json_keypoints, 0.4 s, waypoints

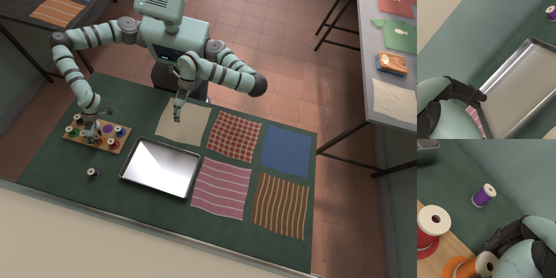R 651 -209 835, 0 1 -100, 100 -3 -1, 24, tips 13 20 105, 18 55 105, 4 57 105. L 486 161 1013, 0 0 -100, -100 0 0, 81, tips 13 10 103, 18 -89 104, 3 -89 105. Base. Camera 926 347 1754, -42 -4 -91, -26 96 8
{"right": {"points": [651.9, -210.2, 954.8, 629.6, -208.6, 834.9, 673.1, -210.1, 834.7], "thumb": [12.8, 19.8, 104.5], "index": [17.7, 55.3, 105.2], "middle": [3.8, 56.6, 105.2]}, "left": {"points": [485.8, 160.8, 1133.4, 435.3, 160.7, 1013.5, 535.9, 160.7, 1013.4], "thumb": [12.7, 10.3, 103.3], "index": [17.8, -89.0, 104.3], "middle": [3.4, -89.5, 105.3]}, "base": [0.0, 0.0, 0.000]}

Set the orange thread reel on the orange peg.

{"right": {"points": [651.4, -209.7, 946.4, 636.5, -208.7, 826.4, 665.9, -210.0, 826.4], "thumb": [13.9, 37.0, 100.3], "index": [17.1, 45.3, 102.2], "middle": [3.4, 50.5, 103.5]}, "left": {"points": [486.0, 160.7, 1133.3, 435.6, 160.5, 1013.4, 536.2, 160.6, 1013.3]}, "base": [0.6, 0.5, 0.000]}
